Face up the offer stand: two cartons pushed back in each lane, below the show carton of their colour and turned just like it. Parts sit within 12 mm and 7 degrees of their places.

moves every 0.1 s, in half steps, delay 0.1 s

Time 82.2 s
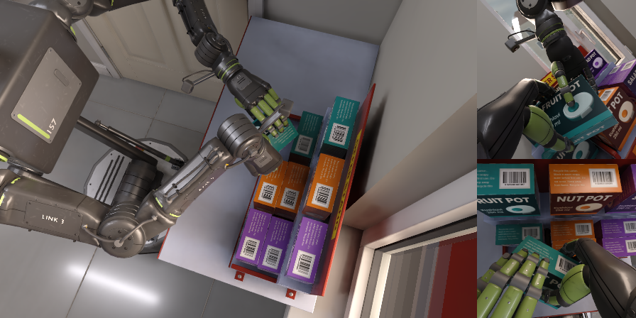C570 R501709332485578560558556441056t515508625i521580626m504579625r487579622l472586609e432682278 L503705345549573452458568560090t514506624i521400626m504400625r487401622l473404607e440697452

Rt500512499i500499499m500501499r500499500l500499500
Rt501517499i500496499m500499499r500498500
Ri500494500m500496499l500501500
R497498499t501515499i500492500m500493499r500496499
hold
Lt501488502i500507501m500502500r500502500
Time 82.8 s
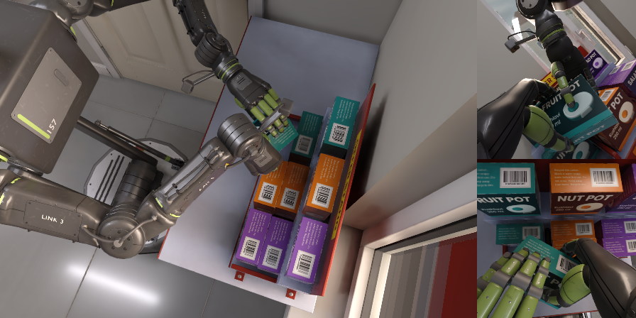C570 R501709332485578560558556441053t515510625i521579625m504578625r487578622l472587609e432681278 L503705345549573452458568560090t515506624i521400626m504400625r487401622l473404607e440697452

Lt500496501i500502501m500501500r500501500
Lt500501500i500499500m500499500r500499500l500499500
Lt500503500i500497500m500497500r500497500l500497499
Lt500503499i500496499m500495500l500496498
Lr500496500
Li500499500
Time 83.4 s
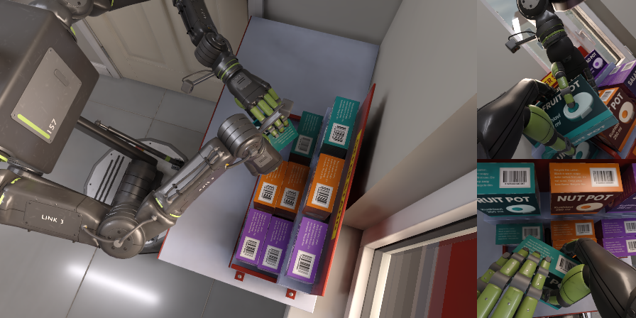C570 R501709332485578560558556441053t515510625i521579625m504578625r487577621l472587610e432681278 L503705345549573452458568560096t514510624i521397625m504399626r487399622l473403606e440697452

hold
L496496499
L486482509
L480462522t501496502i500499500r500503500l499499500
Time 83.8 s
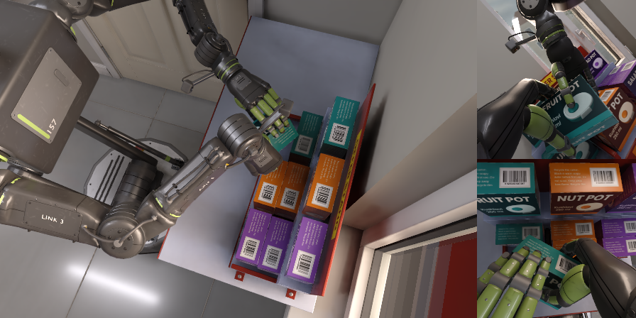C570 R501709332485578560558556441053t516510625i521579625m504578625r487577621l472587610e432681278 L503705345549573452458568560096t514512623i521397625m504395625r487396622l473400605e440697452

L481440538500496500500t501492503i500502501m500501500r500502500l499498499
R496496499499498498500 L489420554500492500500t500488503i500504501m500502500r500505500l500501501
R495498504496496495500t499515498m500496499 L511410570501488504500t500496500i500504500m500505500r500504500l500503502
R495502510492494490500 L533408580506482511500m500510500r500504500l500504502
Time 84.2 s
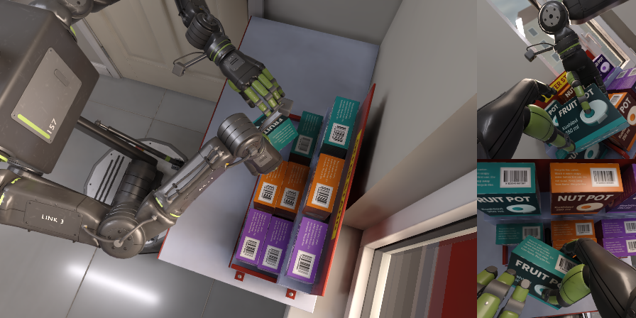C570 R501709332485578560558556441053t516511625i521579625m504578625r487577621l472587610e432681278 L500696352550573453457568559094t515506625i521398625m504396625r487398622l472399604e438688460

R497508522483486480500 L545406582510474522500t500502499m500505500r500504500
R494514534475478470500 L543410578512470530500t500499499m500505500r500504500l500502501
R491518543468474462500 L531430559512478528500i500496498
R491520547464470457500 L519452536509486520500i500496498
